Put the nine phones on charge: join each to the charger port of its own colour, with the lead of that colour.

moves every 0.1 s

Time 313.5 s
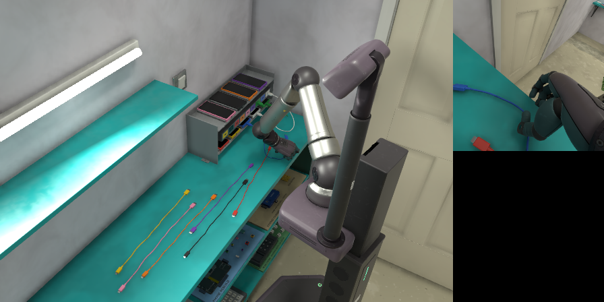C540 R573833649508593537598500480015t517526606i517568607m506544574r490540566l479539559e575711605

R501485536503497500500t500503499i500497499m500500499r500500499
R502492544503496500500t500500501i500500501m500500501r499500500
R502498549503496500500r500500501
R502500551503495499500i500501500r500500501
R502500551504495499500
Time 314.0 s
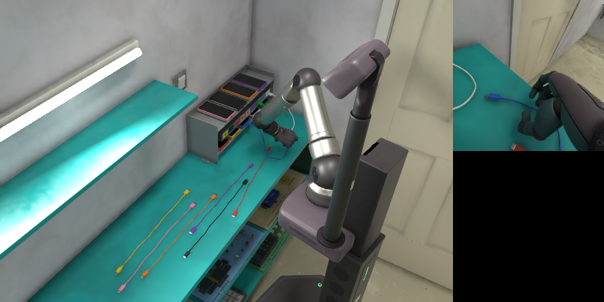C540 R573830667506591541599500485014t517526607i517568608m506543575r490540567l478539559e577714607

R502500548504495499500
R502500535
hold
hold
hold
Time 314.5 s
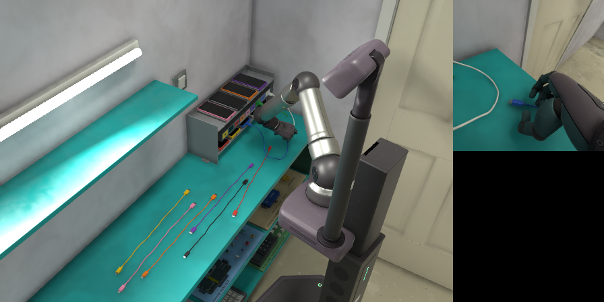C540 R574831678505590543599500489014t517526607i517568607m506543575r490540567l478539559e577719610

hold
R505503504501496506500
R509507508501492511500
R514511512501488515500
R515512512500487516500
R512513510500488516500
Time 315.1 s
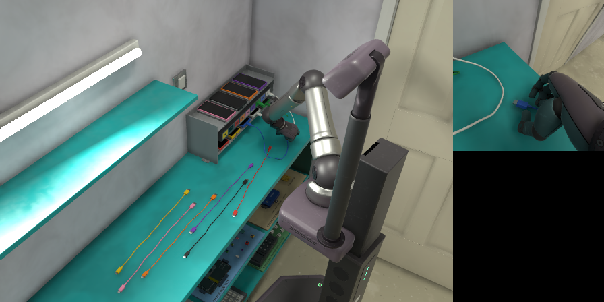C540 R577834681489589544599513499014t517526607i517568607m506543575r490540567l478539559e584717610

R508515507499491516500
R502516504499494516500
R498516501499497515500
R497511499
R498506499
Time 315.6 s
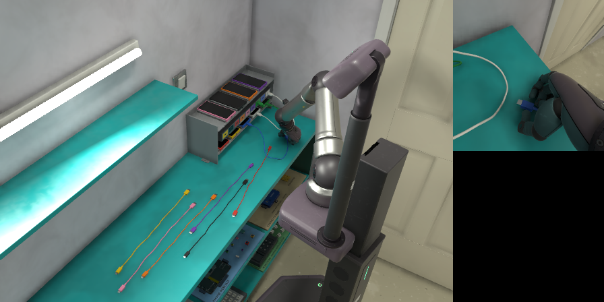C540 R578839684468585542594532507014t517526607i518567607m506543575r490540567l478539559e595718611

Rt500505499i500497501
R498505499500500502500
Rt500504500i500497501
Rt500502500i500496501
hold
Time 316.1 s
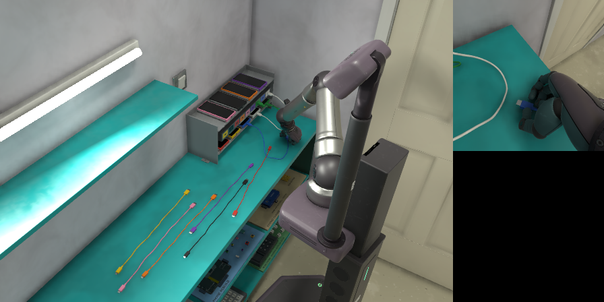C540 R578839684467585542594533507007t517531606i518563607m506543575r490540567l478539559e596718610

Rt500502500i500496501
Rt500502500i500496501
Rt500503500i500496501
Rt501500499i500499500r500500499
Rt501506496i501495497m500500497r500500497l501501498
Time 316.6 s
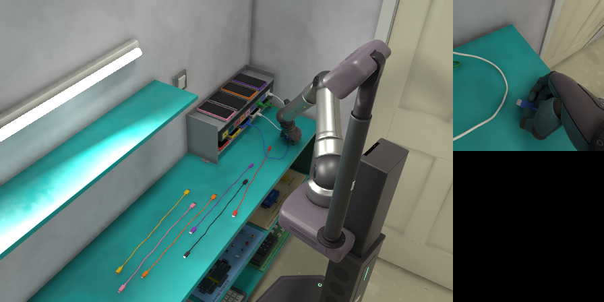C540 R578839684467584542594533507004t517532607i518559608m506543575r490540566l478539559e596718611

Rt502511493i502490494
Rt501513493i502489494m500500497r500500497l501500497
R497502499t501514493i502488494m500500497r500500497l500500498
R497499499m500500497r500500497l500500498
R498493499t501515492m500500497r500500497l500500498
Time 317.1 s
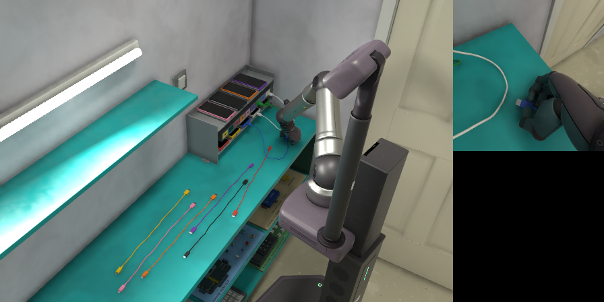C540 R577840683466584542594534507004t518533607i521559607m506544570r490540562l479540556e596718611

R499482499m500500497r500500497l501501498
R500472499t501513493i500490495m500500497l501501498
R501475499t501508495i499493496m500500497r500501497l500501498
R500484499t501506496i499494497m500500497l500500498
Rl500501498
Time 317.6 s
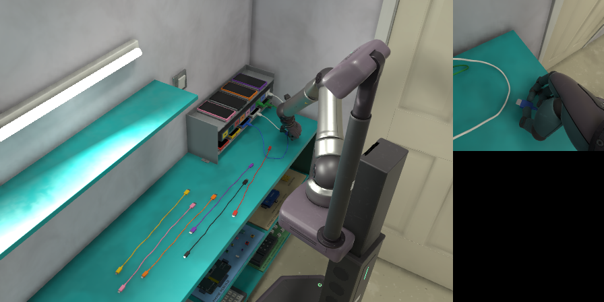C540 R577832683466584542594535507004t518533607i519559608m506544565r490541557l479541552e597714608

Rm500501498r500501499l500501499
Rt500506497
hold
R501502499500500496500r499501499
R500507499500500490500
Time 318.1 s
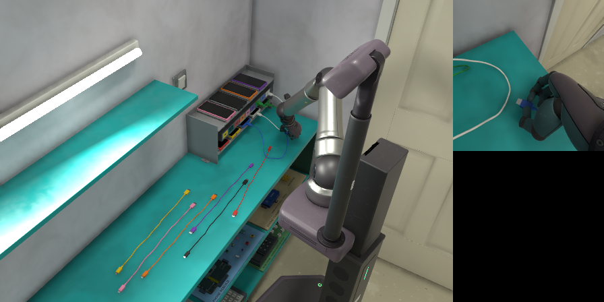C540 R577832683466584542594534507004t518533607i519559608m506545563r490542556l478542551e597713608

R500512499501500484500
R499515499501500480500
R500516499502500479500
R499516499503500479500
R499513499503500483500
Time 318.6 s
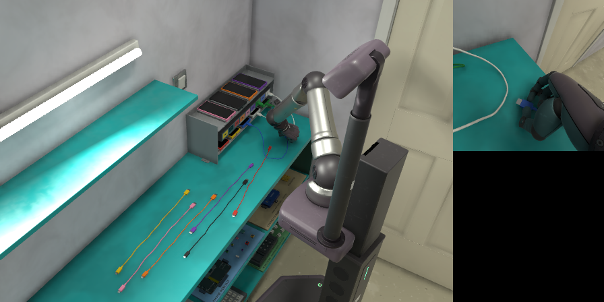C540 R578838684488590542599510507004t518533607i519559608m506545563r490542556l478542551e584720611

R499508499502500489500
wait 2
Rt499508496i501493496r500501500
Rt499509495i501492495
Rt499510495i501491495
R501502498t500508496i502492496
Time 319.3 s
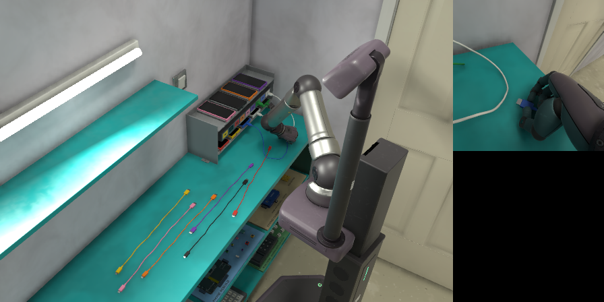C540 R578840684497590544600500507004t518533607i518559608m506545563r490543556l478542551e579724612

R501505498t499507497i501493497
R501507498t499505497i501495497
R501508499t499504498i501496498
Rt499503499i501497499m500500501
Rt499502499m500500502r500499501l500499501
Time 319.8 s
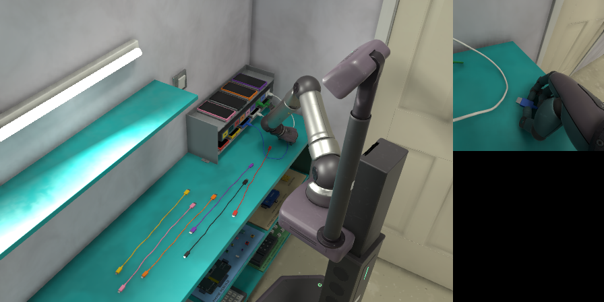C540 R578841684497590544600500507004t518533606i519560607m506545563r490543556l478542551e579725613

Rt499501500i500497499m500500503r500499502l501499502
Rm500499503r500499503l501499503
Ri500498499m500499503r500499503
Rm500500503r500499503l500499502
Rl500499502
Rt499500500m500500502r500500502
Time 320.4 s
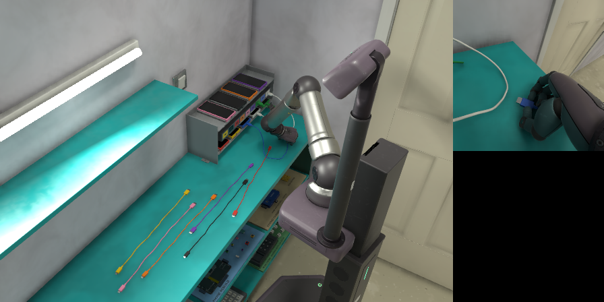C540 R578841684497590544600500507004t518533606i518560607m506544569r490541561l478539555e579725613

Rt499503499i500495498
R501502499t500508497i502491496m500500499r500500499l501501500
Rt501513494i503486493m500500497r500501497l501501498
hold
R501499499t500513494m500500497r500501497l500500498
R501495499m500500497r500501497l500500498
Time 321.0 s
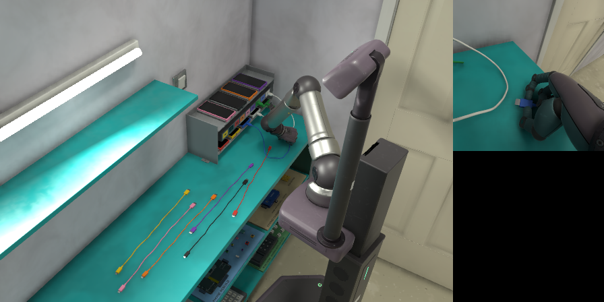C540 R578841684497590544600500507003t518533606i525559608m506544566r490542559l479540554e579725613

R501486498
R501473499t502514493m500501498l500501498
R500461501t503510495i495491494r499501498
R498456503500499500500t504506497i495494496m500501499
R496458507500494500500l500501499
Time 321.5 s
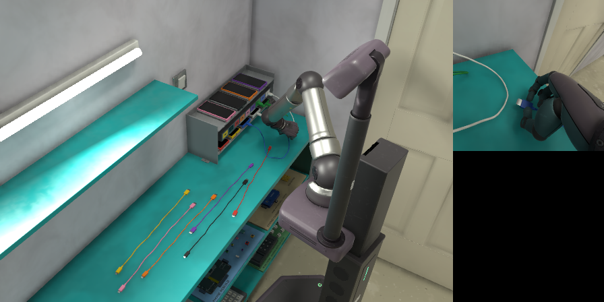C540 R578831684497590544600500507004t517533607i519559608m506545563r490543556l478541551e581718610

R495462511500487500500i500494497
R494466514500481500500
R493469517501478500500
R492470520501477500500
R490472522501476500500
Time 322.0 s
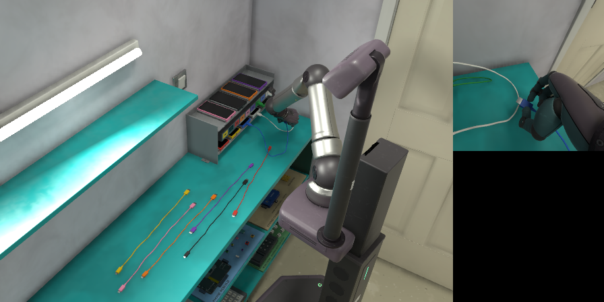C540 R575818690487590542595500530005t519532607i518559607m506545563r489543555l478542551e585708605

R490473524500476500500
R490476525500476500500
R490479526500476500500
R489483526500476501500
R487487528500476501500
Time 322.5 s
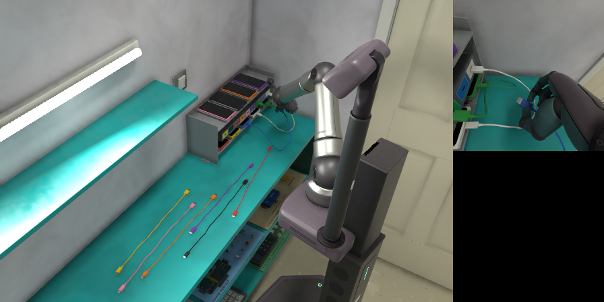C540 R570809700474590535580500560005t519532607i518559607m506545563r489543555l478542550e592705603

R487492529500476501500
R485496530501476500500t500509495i501493496
R484500530501477500500t500508496i501494497
R481503529501481500500t500509495i501493496
R478506526501488500500t500511494i502491495
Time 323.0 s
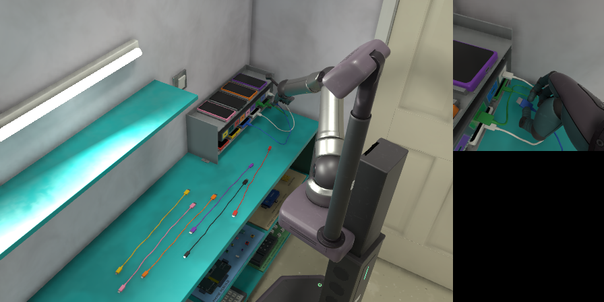C540 R564808712464590525557500582005t518532607i518559607m506545563r489543555l478542550e599713608

R480506520t500509495i501492496
R486504511t500507496i501495497
hold
hold
hold
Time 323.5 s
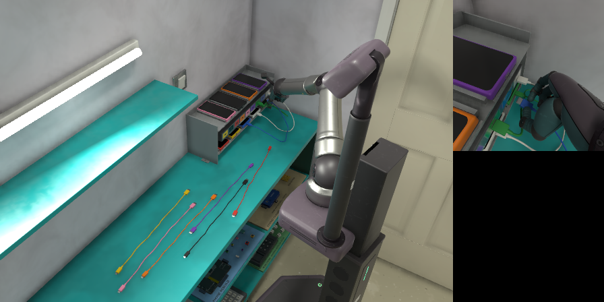C540 R559809717463590523553500585005t518533607i518559607m506545563r489543555l478542550e599720611

R510497490500506500500
R519496482500512500500
R526497472500517500500
R527501467500520500500
R525508462500522500500i501494497
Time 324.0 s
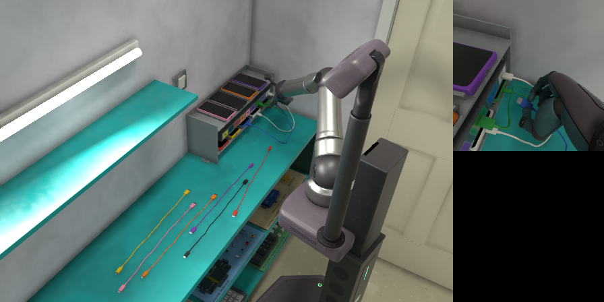C540 R565809711466590529565500576005t518533607i518559607m506545563r489543555l478542550e596712607

R523514460500523500500
R520519458500523500500t500509495i502492496
R519522458500523500500t500510495i502491496
R518525461500523500500t500512494i502490495
R517527464500522500500t501513493i502489494
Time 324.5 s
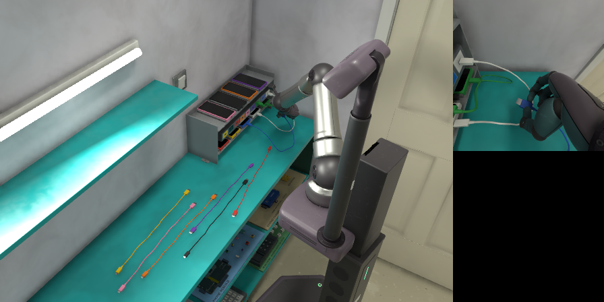C540 R574816695477590538586500552004t517533607i519559608m506545563r489543555l478542550e589707604

R515531468500522500500t501512493i501490494
R513534472500521500500t501510495i500491495
R511536476499521500500t500506497i499494497
R509536479499520500500
R508532485499515499500t501507496
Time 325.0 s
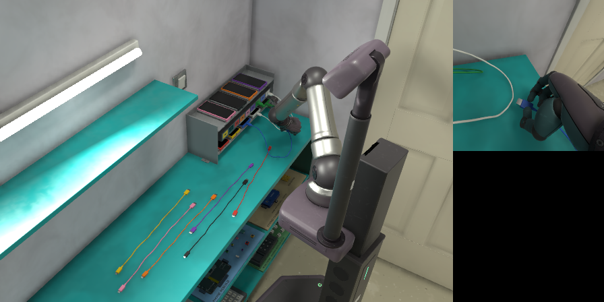C540 R579830685488590543597501525005t517533607i518559608m506545563r489543555l478542550e584714608

R505527490
R503522495
R501519497500501500500
R500513498
hold
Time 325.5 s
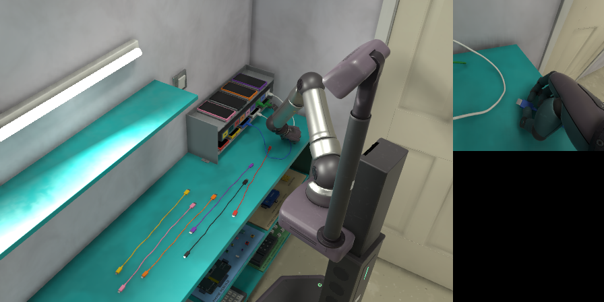C540 R580839682492590543599500517005t517533607i518559608m506545563r489543555l478542550e581721611

hold
hold
R500502499t500505497i501495497
R500504499t500505498
R500506499t500504498
R500507499i501496498r500500501l501500501
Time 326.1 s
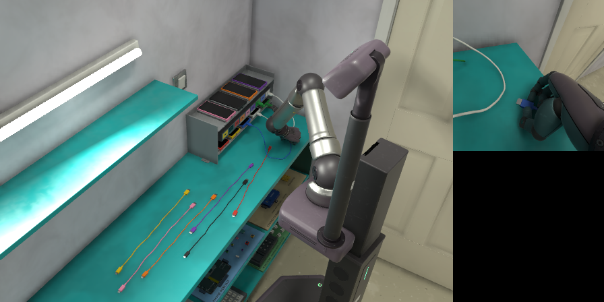C540 R580841682492590543599500517005t518533606i518560607m506545563r489543555l478542550e581722612

Rt500503499m500500501l501499501
Rm500499502r500499502l501499502
Rt499502500i500497499r500499502
Rt499501500m500499503r500499502l500499502
Rm500500503r500499502
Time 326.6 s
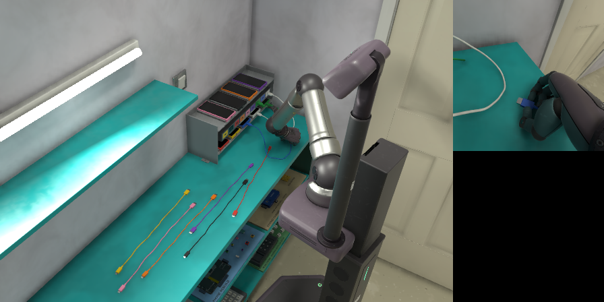C540 R580841682492590543599500517004t518533606i518560607m506544566r490542558l478541553e581722612

Rm500500503r500499502l501499502
Rm500500502r500499502
Ri500498500m500500502r500500502l501500502
Rt499504499i501495498m500500502r500500502
R501502499t500509497i502491496m500500501r500501500
Rt501513494i503486493m500500497r500501498l500501498
hold
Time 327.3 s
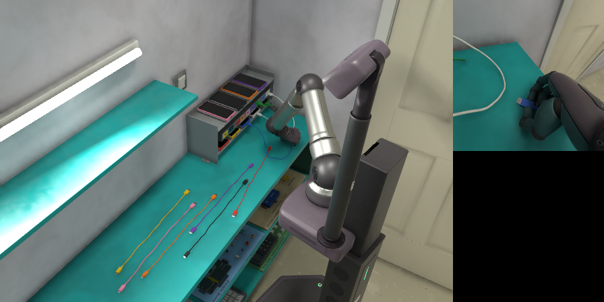C540 R580841682492590543599500517004t518533606i521560608m506544569r490542561l479540555e581722612

Rt500514494m500500497r500501497l500501498
Ri497487492m500500497l500501498
Rr500501497
R501502498
Rt502513494m500501499l500500498
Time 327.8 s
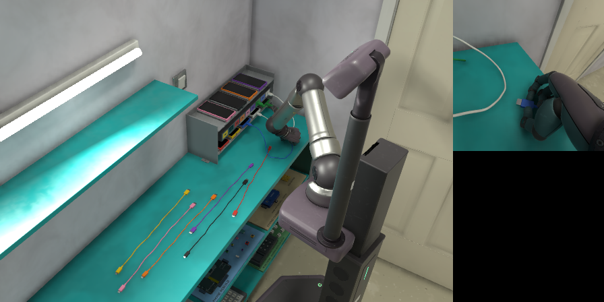C540 R580841683492590543599500517003t517534606i521560608m506544564r490543557l478542552e581722612

hold
hold
R501498498
R501492498
R501482498
R500474499t503511494i501488492m500500499
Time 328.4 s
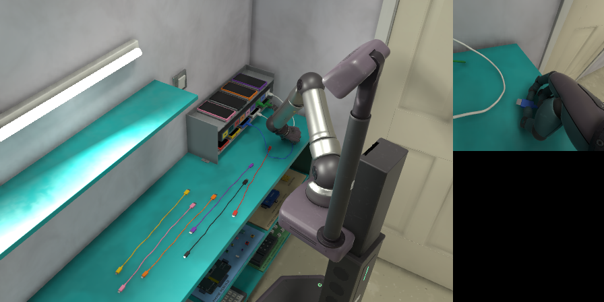C540 R580838682492590543599500517004t517534606i521560608m506545563r490543556l478542551e582721611

R500477499t503507497i500491495r500500499
R500486499t502505498i498493496
hold
hold
hold
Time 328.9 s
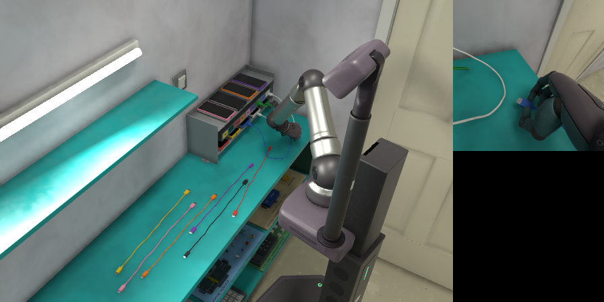C540 R580834682492590543599500517004t519533607i518559608m506545562r490543555l478542550e582716609

hold
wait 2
R499485501503500501500
R498471504506498501500
R495460510506492501500
R493459515504485501500
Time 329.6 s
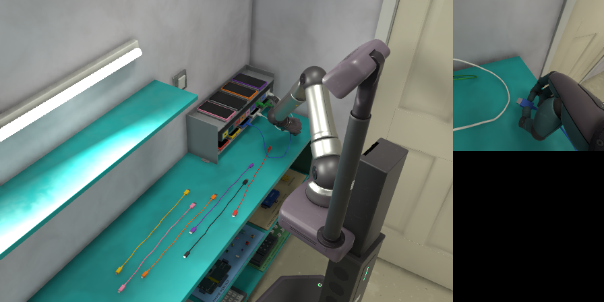C540 R579826684490588547598500521005t519533607i518559608m506545562r490543555l478542550e583712607

R490461521502479500500
R488464524501476500500
R487466527500475500500
R486468528500475500500
R485473530500475500500t499506497
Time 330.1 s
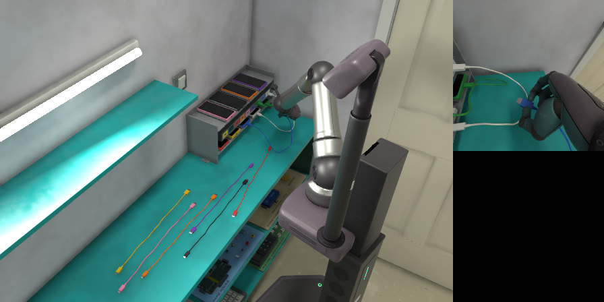C540 R574812695475587542586500551005t519533607i518559608m506545562r490543555l478542550e588704602

R484477532501475500500
R483484534501475500500
R482490535500475500500t500508496i502492495
R480496536500475501500t500509496i502491494
R478500536500476501500t500511495i502489493
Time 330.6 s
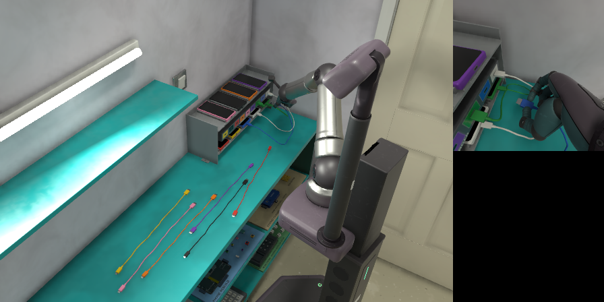C540 R566807708462588530563501578005t518533607i518559608m506545562r490543555l478542550e595707604

R476503533501482501500t500512494i502488493
R475506528t501513493i503487492
R481505518t501514493
Rt501512494i502488492
Rt500507497i498492495
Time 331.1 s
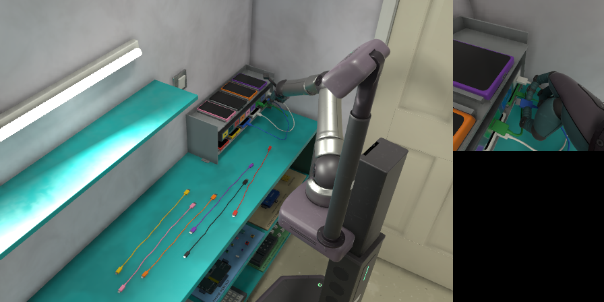C540 R558809717458587526553500585004t518533607i523559608m506545562r490543555l478542550e598718610

R499499499t500505498i497494496
hold
hold
hold
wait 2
R511497489500506499500
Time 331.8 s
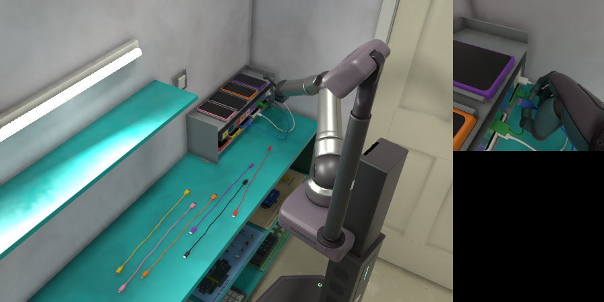C540 R558809717458587526553500585005t517533607i518559608m506545562r490543555l478542550e598719610

R521496480500513499500
R528498469499519499500
R529503463499522499500
R527510459499523499500t500507497i501492496
R525516456499524498500t501508496i502491495
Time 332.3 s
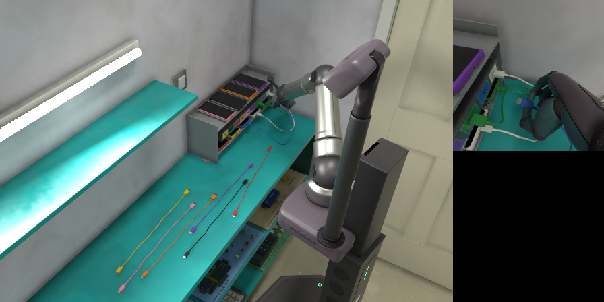C540 R568810707466588534571500570005t517533607i518559608m506545562r490543555l478542550e592709605

R523521455499525499500t501510495i502490494
R521525455498525499500t501511495i502489493
R519529459498525499500t501513494i502487492
R517533463498525499500t501514493i503486491
R514538468498524499500
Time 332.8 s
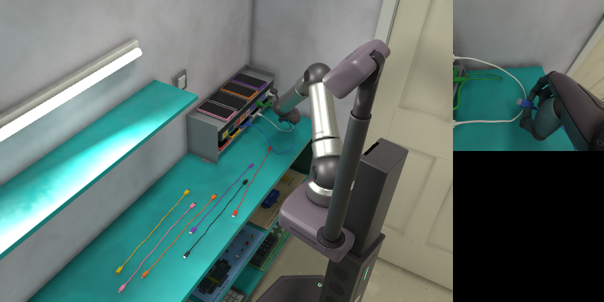C540 R576820691480589541590501543005t518533607i518559608m506545562r490543555l478542550e585707604

R512541472498523499500t501512494i502488493
R509540478499519499500t501508496i501492495
R507536485499515499500t501506497i502493496
R504531491
R502526495i501493496
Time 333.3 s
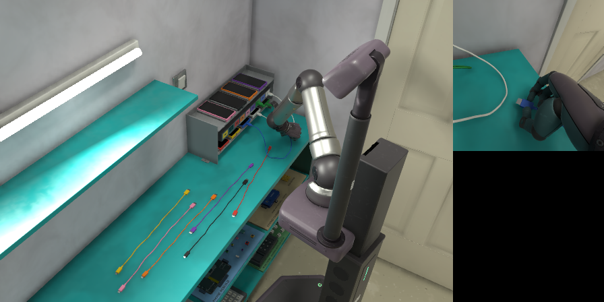C540 R580836683492590543598500519005t518533607i519559608m506545562r490543555l478542550e580717609

R501517497
Rt500505498i501495497
R500504499t500502499i501498499
R500503499t500499500i501501500
R500504499t500497500i500503500
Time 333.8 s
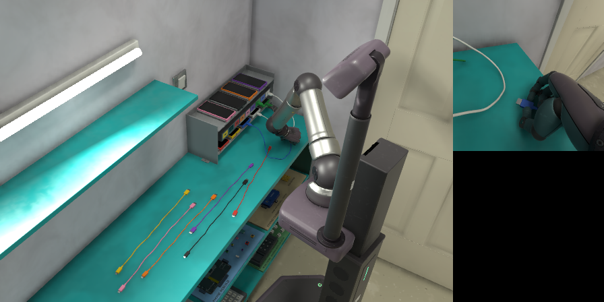C540 R580841682492590543598500518005t518532607i519560608m506545562r490543555l478542550e579721611

R500503499
hold
R500502499
Rt499504500i499495500m500499512r500497511l501497509
hold
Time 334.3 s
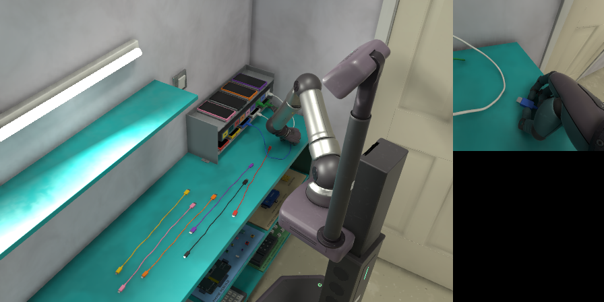C540 R580841682492590543598500518007t518531606i518561608m506544565r490542558l478540553e579722611

Rt499504500i500495500
R500502499t500504498i501497498m500500502r500500501
Rt501509495i502492495m500500497r500500497l501501498
Rt501513493i502488493
R500499499m500500497r500500497l501501497
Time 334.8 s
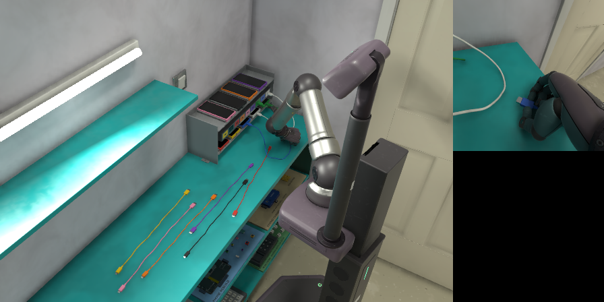C540 R580841682492590543598500518004t518533606i518559607m507544571r490540563l479539557e579722611

R500495499t501514494i503487494m500500497r500500497l500500498
R500487499m500500497r500500497l500500498
R501476499t501510495i501491495m500500497r500500497l500500498
R501474499t501506497i496494497m500500497r500500497l500501498
R501481499m500500497l500501498
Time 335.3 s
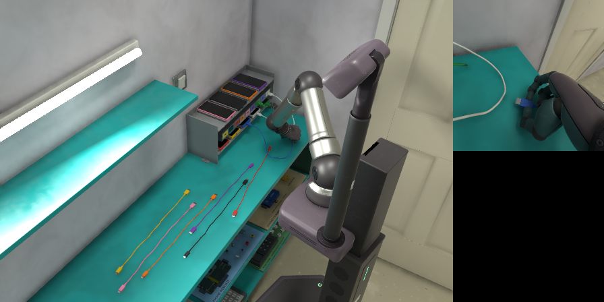C540 R580836682492590543598500518003t517533606i520559608m507544567r490540559l479540554e580717609

Ri499494497m500500497r500501498l500501498
Rt501506497l500501498
R500498499m500501498r500501499
hold
R500496499m500501499r499501499
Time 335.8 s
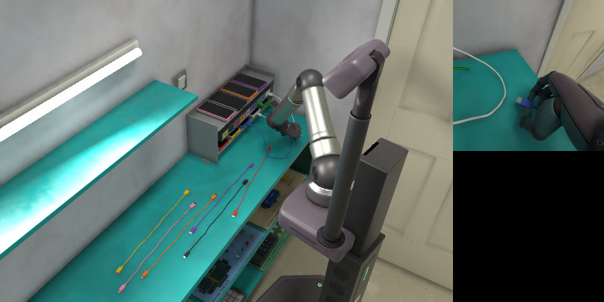C540 R580834682492590543598500518004t518533607i518559608m507544563r490541557l478541551e580716609

R499484501498500500500
R498471505497499500500
R495461510497492500500r500502499
R493460515498485500500
R490462520499478500500
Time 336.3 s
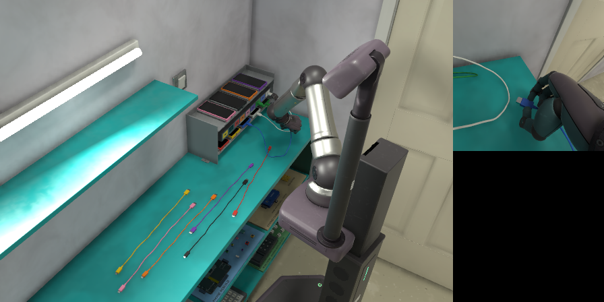C540 R579824685490591540597500524004t518533607i518559608m507545563r490543556l478541551e583710605

R488464524500476500500
R487466527500475500500
R486468529501475500500
R485473531501475500500
R485477532501475500500
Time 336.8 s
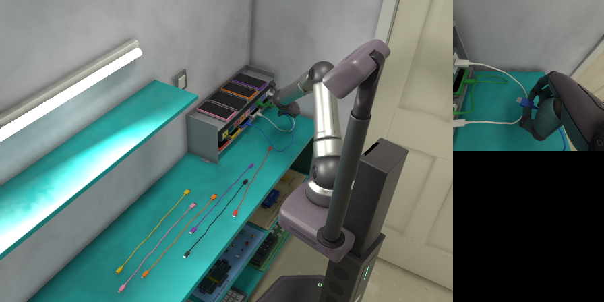C540 R573811696477591534584500555004t518533607i518559608m507545563r490543556l478541551e590704602

R483484534501475500500
R482490535500475500500t501507497
R480496536500475500500t501506497
R477500536500476500500t501508496i501493496
R476504533501483500500t501509495i502492495
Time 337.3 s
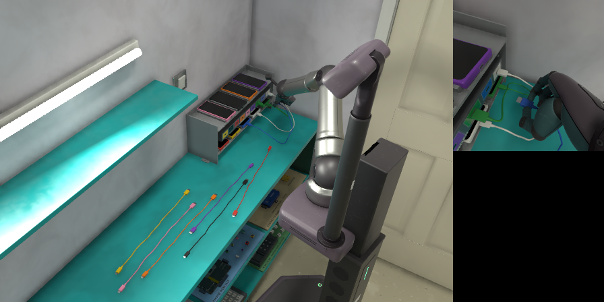C540 R565807710468592524560501580004t518533606i518559608m507545563r490543556l478541551e597711607

R475506527501490500500t501511495i502490495
R481506517t501512494i502489494
Rt501508496i501493497
Rt500506497i501495498
R500499499
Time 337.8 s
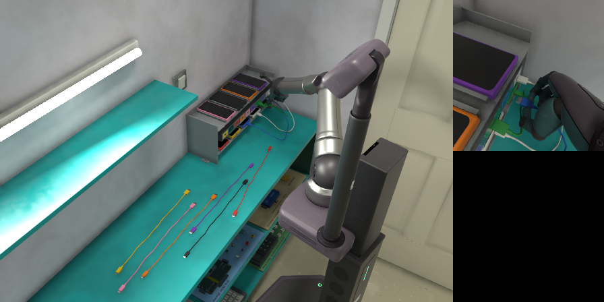C540 R559809717466591521553500585004t518533606i518559608m507545563r490543556l478541551e597720611

Ri501494497
hold
R497499501503499499500
R491499504507497496500
R487499505508496495500
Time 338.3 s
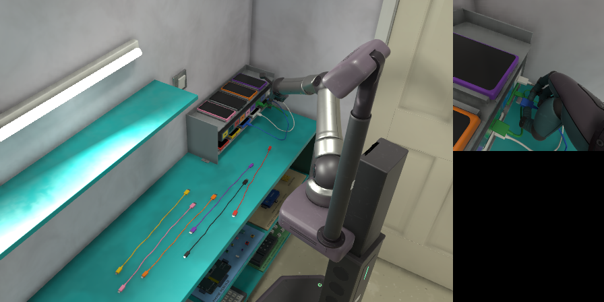C540 R558809718466591523552497585004t518533606i518559608m507545563r490543556l478541551e596720611

R487499505
R491499503
R494499503501500499500
R495499502
R494498501
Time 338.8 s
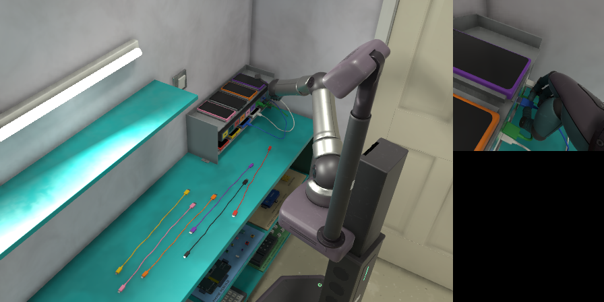C540 R554810720469591527550491586004t518533606i518559608m507545563r490543556l478541551e591721612

R494498500501501500500
Rt501507496i501493496
Rt502509496i502491496
R497499500500500500500t502510495i502490495
Rt502512494i502489494
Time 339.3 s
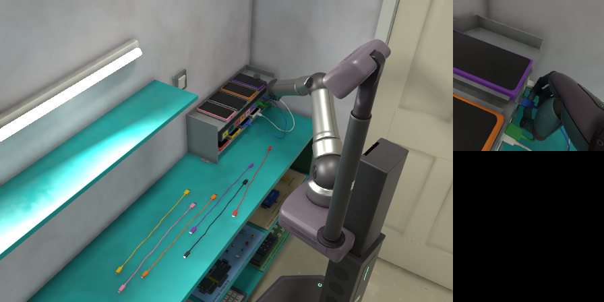C540 R554809720470591528551491586004t517533606i518560608m507545563r490543556l478541551e590721612

Rt503513493i502488493
R497498499t503514493i503487493
Rt503517491i503484491
R495498499500503502500t505525484i505477484m500500501r500500501
R493499498499506504500t505527481i503474480
